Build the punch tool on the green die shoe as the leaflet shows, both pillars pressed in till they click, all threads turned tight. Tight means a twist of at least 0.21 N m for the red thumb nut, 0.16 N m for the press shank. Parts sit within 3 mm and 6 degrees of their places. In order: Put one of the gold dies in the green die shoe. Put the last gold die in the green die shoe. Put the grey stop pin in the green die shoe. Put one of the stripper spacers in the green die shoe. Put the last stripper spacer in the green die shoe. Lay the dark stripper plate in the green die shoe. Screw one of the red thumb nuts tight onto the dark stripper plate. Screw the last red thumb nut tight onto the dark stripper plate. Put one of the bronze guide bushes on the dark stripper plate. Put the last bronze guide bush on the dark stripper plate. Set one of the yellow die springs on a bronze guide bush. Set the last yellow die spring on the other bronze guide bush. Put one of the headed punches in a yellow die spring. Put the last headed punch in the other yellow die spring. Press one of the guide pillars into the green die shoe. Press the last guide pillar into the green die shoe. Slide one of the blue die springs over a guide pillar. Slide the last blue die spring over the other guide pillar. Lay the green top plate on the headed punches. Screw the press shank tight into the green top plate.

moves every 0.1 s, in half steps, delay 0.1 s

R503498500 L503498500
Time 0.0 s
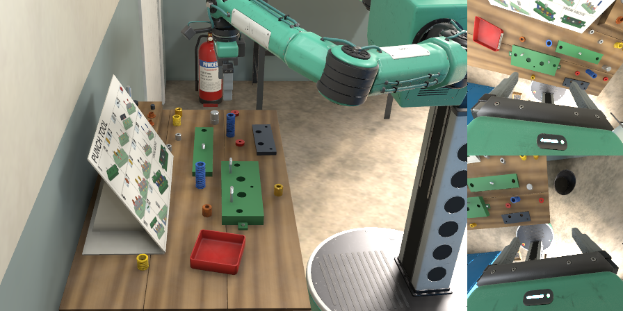C532 R518658699500600500490500599110e553617783 L497665594500600500490500599110e557623523

B502496497
B507486490
B514473482
L497500510 B520461473
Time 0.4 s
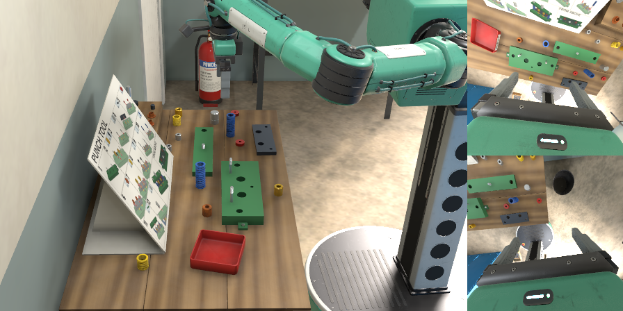C532 R517657703500600500492500600110e553617786 L494665599500600500491500600110e554623526

R495504514 B524452467
B526448464
B525448464
B523452466
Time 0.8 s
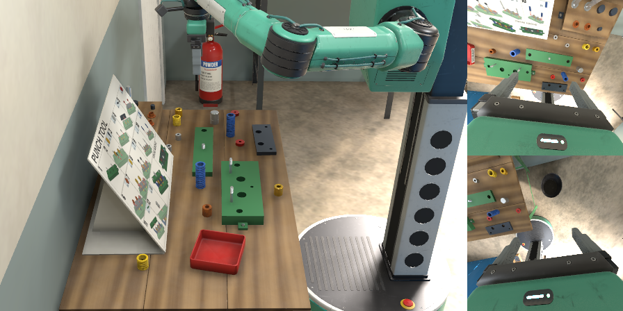C532 R509658737501600499502501600110e555617812 L476666635500600499501501600110e531623554

B520459471
B515470479
B508483488
hold
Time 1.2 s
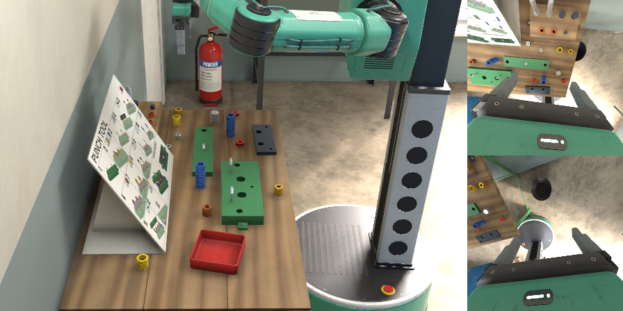C532 R508658762500600499509501600110e559617835 L467665663500600499509501600110e514622579

hold
hold
hold
hold
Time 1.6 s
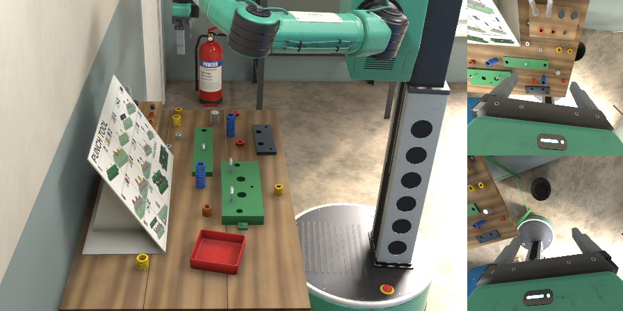C532 R509657760500600500509500600110e559617837 L467665661500600500509500600110e513623581

hold
hold
hold
L514508485
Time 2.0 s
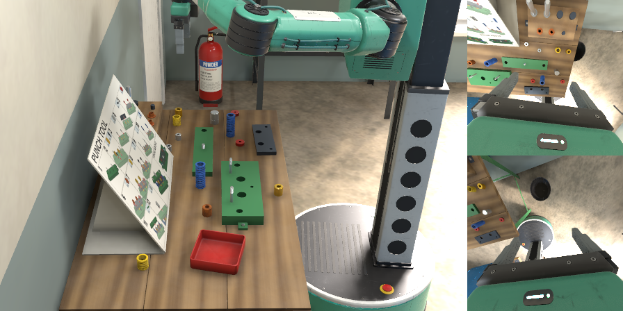C532 R508658762500600499509501600110e559617837 L467665663500600499509501600110e512623582

L526520471500498500460
L542536452500498500460
L554546435500498500460
L562552426500498500460
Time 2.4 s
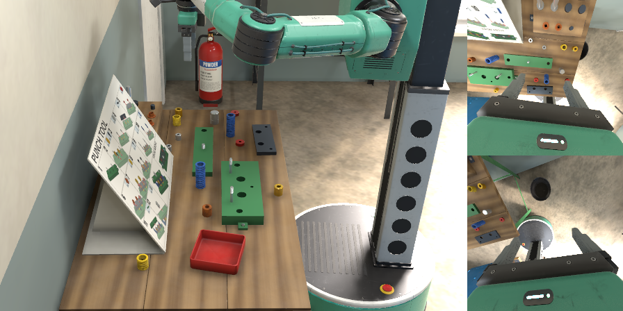C532 R508658762500600499509501600110e559617837 L473671656500600499508501600071e516625575

L564554425500498500476
L564554428500498500500
L562554429502496499500e566522431
L562554429
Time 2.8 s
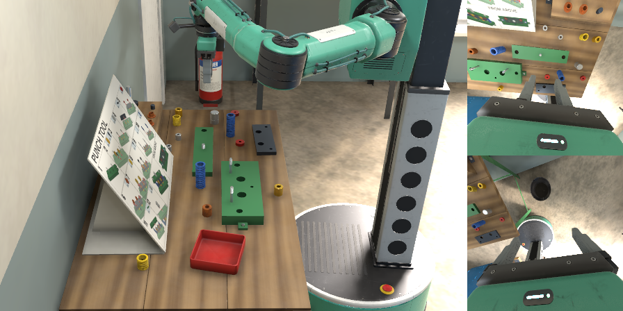C532 R508658761500600500509500600110e559617837 L486683640499600500507500600040e528632559

L564554428499498498500
L564554428499498498500
L562552429500496500500
L562552429
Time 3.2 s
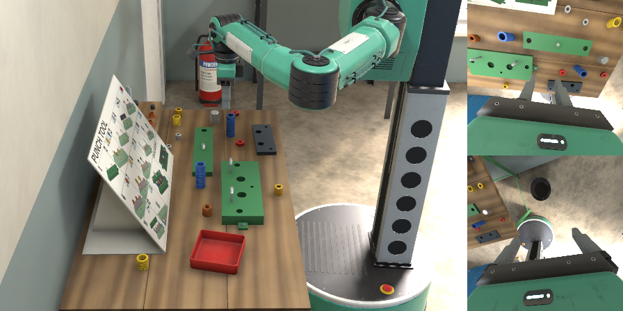C532 R508658761500600500509500600110e559617837 L499695625500600500504500600040e544637545

L562552429500498500500
L561552428500498500500
L562552429500496500500
L562554429
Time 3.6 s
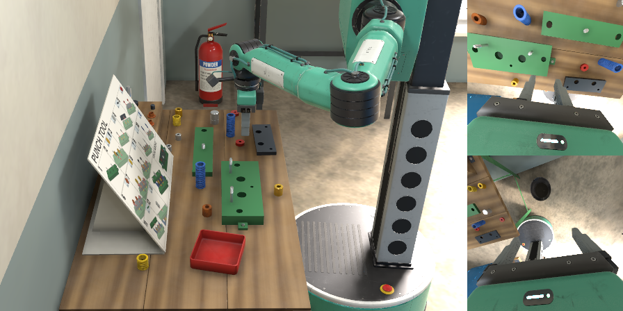C532 R508658761500600500509500600110e559617837 L512706609500600501502499600040e565642535

L562554429499496498500
L562552429
R501500502 L560552430500498500500
L555550437500498500500
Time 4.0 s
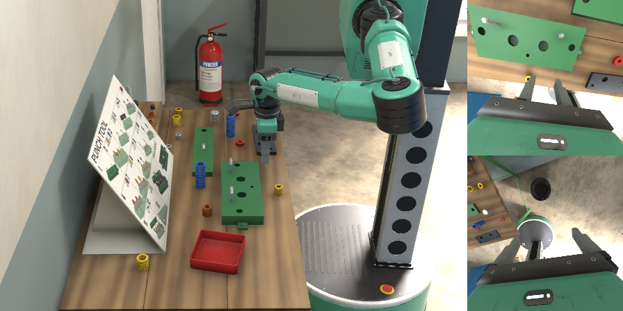C532 R508658761500600500509500600110e559617837 L525718594500600500500500600040e587642530

L546546448
L529536469498498501500
L514526485
L505512496
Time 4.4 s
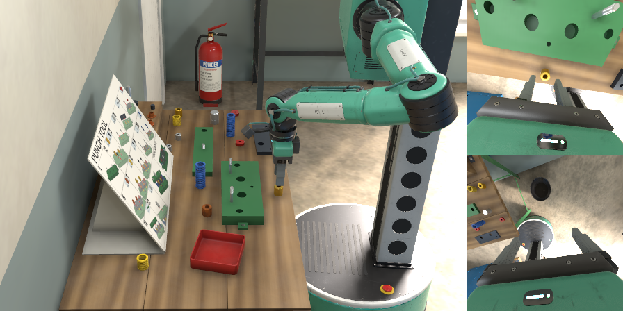C532 R508658761500600500509500600110e559617837 L533728585500600500499500600040e601640529

hold
hold
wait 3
L502496503
hold
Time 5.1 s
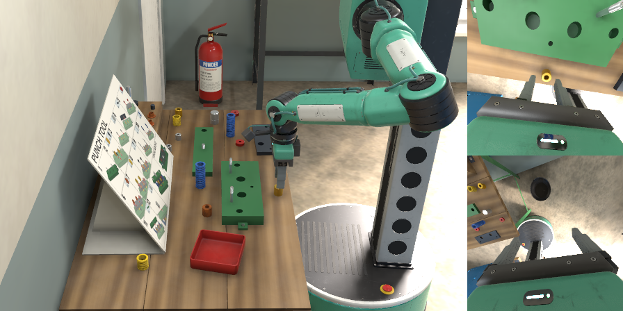C532 R508658761500600500509500600110e559617837 L533729584500600500499500600040e601640529

hold
hold
L500512503
L500524503
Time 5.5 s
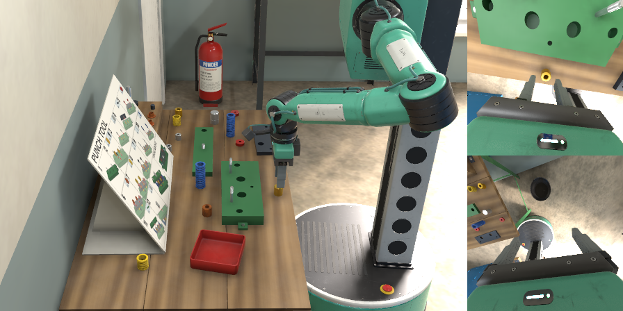C532 R508658761500600500509500600110e559617837 L533729585500600500499500600040e601640529

L500526503
L501522502
L503512500
hold
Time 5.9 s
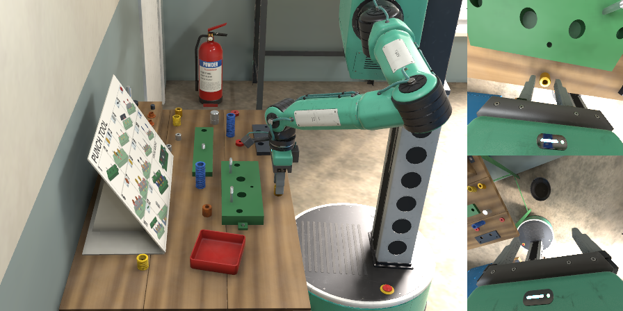C532 R508658761500600500509500600110e559617837 L533734585500600500499500600040e597640529

L501498502500500500500
L501498502500500500460
hold
hold
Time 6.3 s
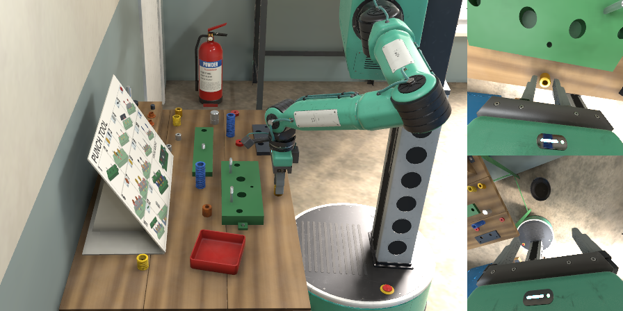C532 R508658761500600500509500600110e559617837 L533734585500600500499500600024e597640529

hold
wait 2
L500480500
L496462498
L477444489e509504498
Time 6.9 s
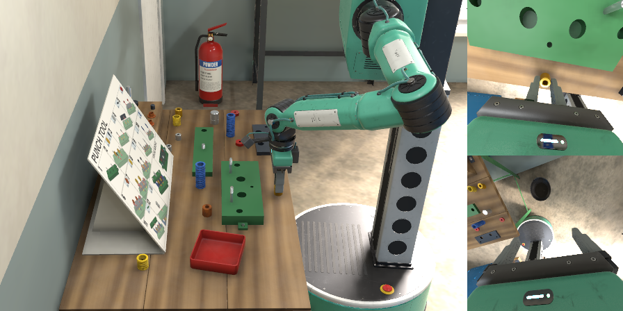C532 R508658761500600500509500600110e559617837 L533733585500600500499500600023e598640529

L455438479e494508499
L429456471
L417482465
L419502465500500500500
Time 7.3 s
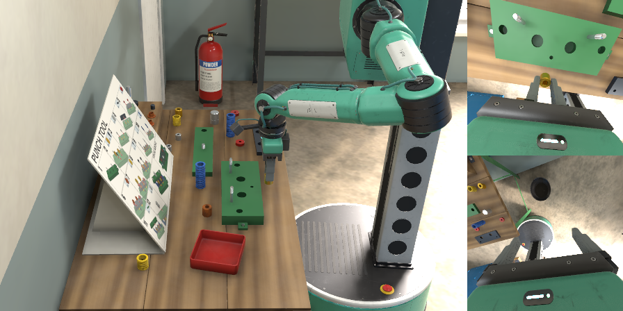C532 R508658762500600500509500600110e559617837 L523722581500600500499500600023e597641529

L433508470
L460514483
L481514491
L496508498
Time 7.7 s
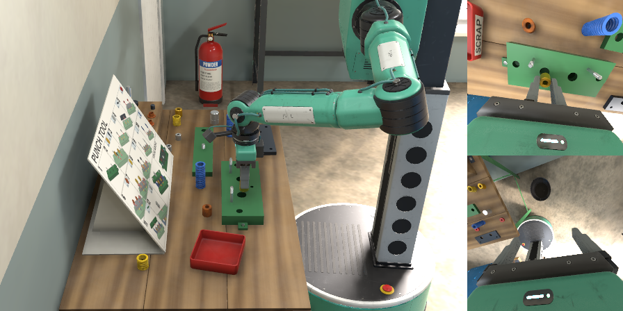C532 R508658761500600500509500600110e559617837 L509724575501600501499499600023e587642530

L500502500
hold
hold
L501502502
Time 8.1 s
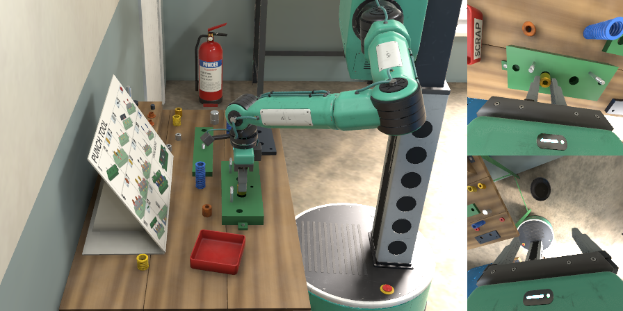C532 R508658761500600500509500600110e559617837 L508726574500600500499500600023e586643530

L502508503
L502512503
L501514502
L503518500
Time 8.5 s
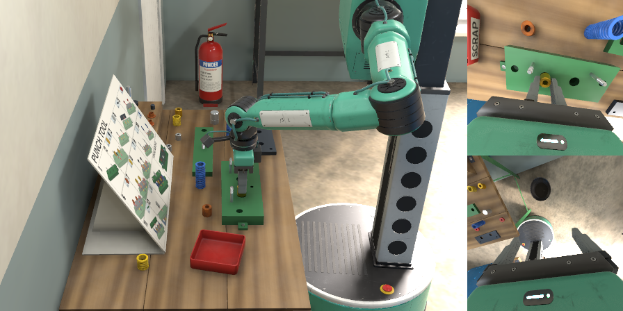C532 R508658761500600500509500600110e559617837 L508728574500600500499500600023e585643530

L503520500
hold
L501502502
hold
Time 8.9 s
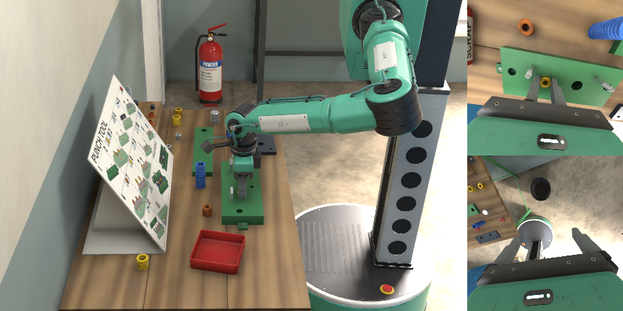C532 R508658761500600500509500600110e559617837 L508731574500600500499500600023e584643530

hold
L503500500500500500511
hold
hold
hold
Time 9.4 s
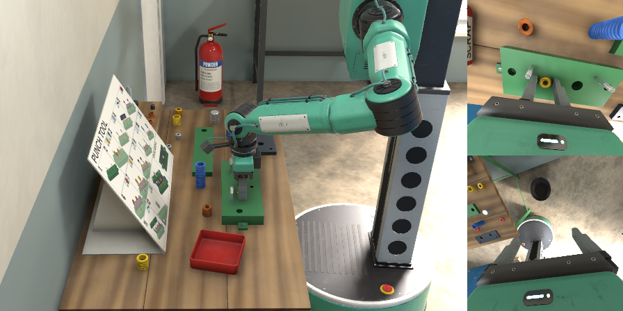C532 R508658761500600500509500600110e559617837 L508732574500600500499500600034e584643530

L501486502
L501466504
L493446520
L483432547
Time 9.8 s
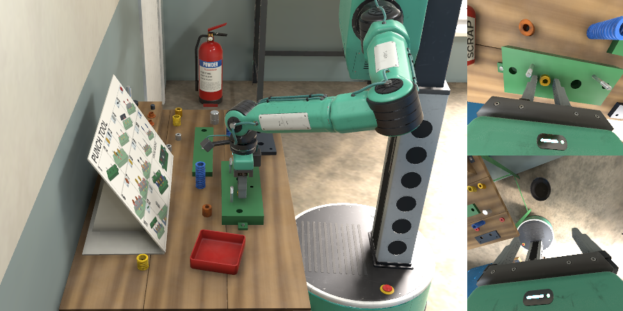C532 R508658761500600500509500600110e559617837 L508729575500600500499500600034e585643530

L472436576500500500507e442498508
L463456592e416498517
L459474603e399498525
L460490604
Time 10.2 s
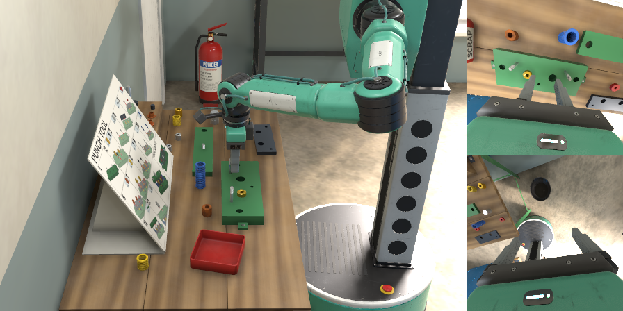C532 R508658761500600500509500600110e559617837 L502717589500600500498500600041e574642532

L460496604
L460502607
L459506605
L459510605
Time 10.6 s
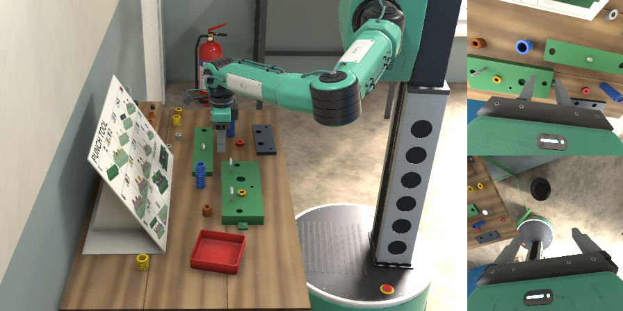C532 R508658761500600500509500600110e559617837 L493716610500600500498500600041e553644540

L460512604e404508569
L460510604e407508576
L460508604e416510577
L460510604e420514584
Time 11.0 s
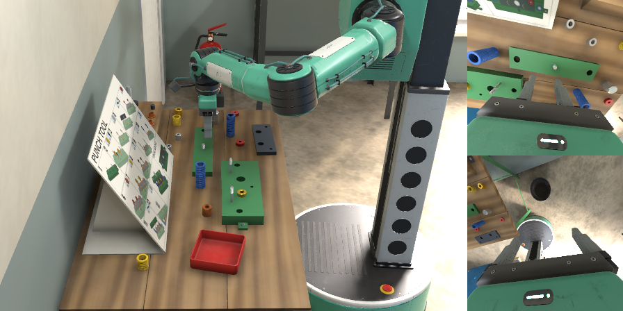C532 R508658762500600500509500600110e559617837 L484718633500600500498500600041e532645555

L459512605e423514592
L459512603e432514593
L460512604e437512596
L459510603
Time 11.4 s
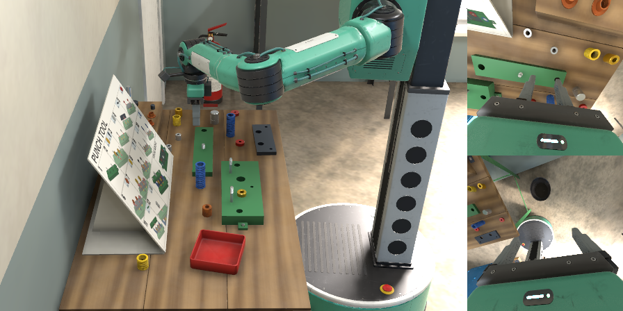C532 R508658762500600500509500600110e559617837 L475721655500600500498500600041e516648573

L460510604
L459510603
L461512599
L467514587e473512595
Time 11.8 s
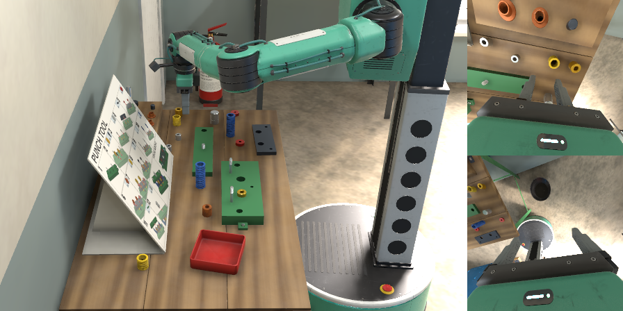C532 R508658762500600500509500600110e559617837 L465724678500600500498500600041e505651594

L474516566
L485518536
L495516514
hold
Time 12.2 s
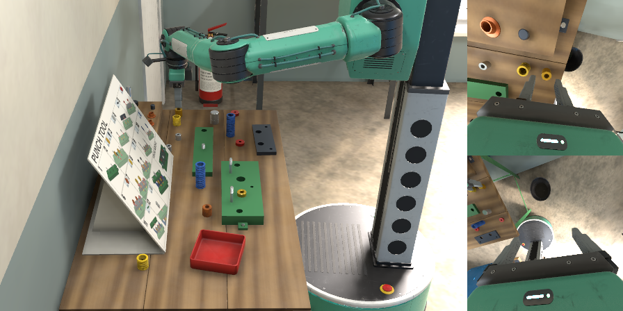C532 R508658762500600499509501600110e559617837 L460728692500600500498500600041e501654610

hold
hold
hold
hold
hold
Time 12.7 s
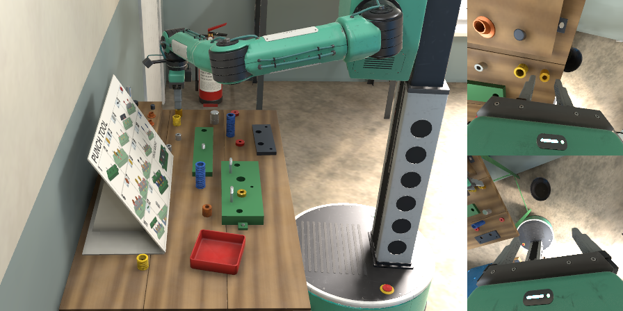C532 R508658762500600499509500600110e559617837 L459729693500600500499500600041e501654611

L502498496
hold
L502498496
hold
hold
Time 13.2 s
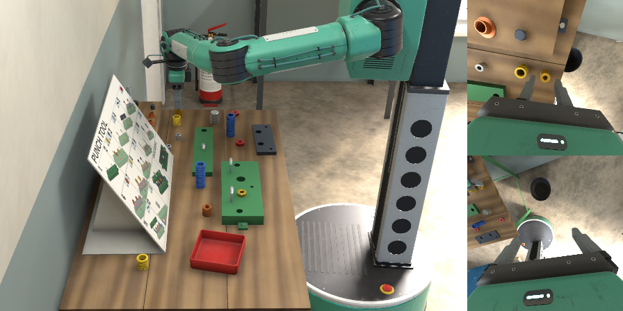C532 R508658762500600499509500600110e559617837 L459729692500600500498500600041e501654610

L502512499
L502522499
L502526499
L502520499
